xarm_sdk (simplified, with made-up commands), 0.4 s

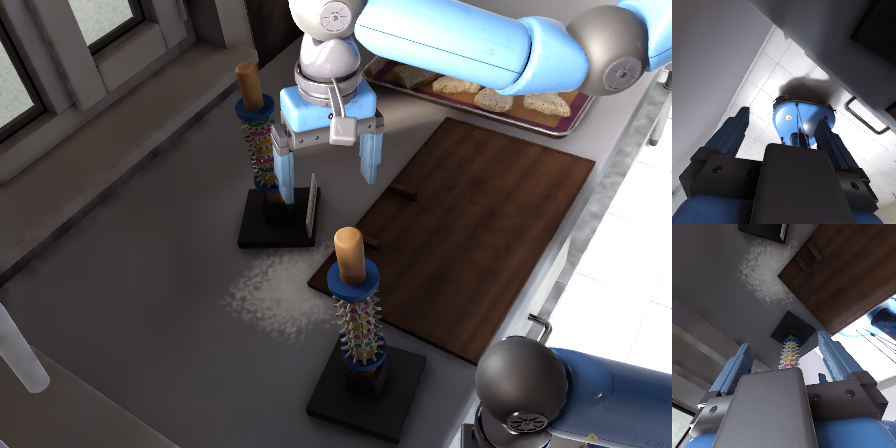R 696 -13 284, 10 6 -99, -87 -48 -12, 94. L 488 256 82, 0 0 -100, 0 -100 0, 94. Base. Camera 550 561 818, 17 -67 -72, -98 -14 -10
right.set_servo_cartesian([696.3, -12.6, 284.3, -173.1, 0.3, -61.0])
right.set_gripper_position(846)
left.set_servo_cartesian([488.1, 256.3, 81.8, 180.0, 0.0, 0.0])
left.set_gripper_position(850)
base.move(0.0, 0.0, 0.0)

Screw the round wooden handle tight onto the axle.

right.set_servo_cartesian([704.3, -41.9, 287.9, -170.1, 0.1, -60.9])
left.set_servo_cartesian([487.9, 256.7, 81.8, 180.0, 0.0, 0.0])
